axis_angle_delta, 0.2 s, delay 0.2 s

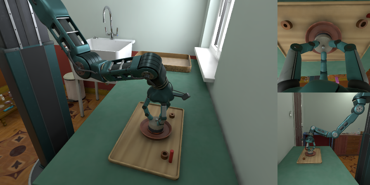R 567 62 830, -2 -3 -100, -31 -95 3, 33, tips 0 -25 152, 21 12 152, -21 12 152. Base. Camera 739 -418 1223, -42 77 -48, 87 48 2

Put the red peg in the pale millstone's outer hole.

position: 1.0 -1.0 1.9; rotation: -0.01 0.03 -1.00 2.0; gripper: 3.4; thumb: 0.0 0.0 -0.1; index: 0.1 0.1 0.0; middle: -0.1 0.1 0.0
base: 0.0 0.0 0.0
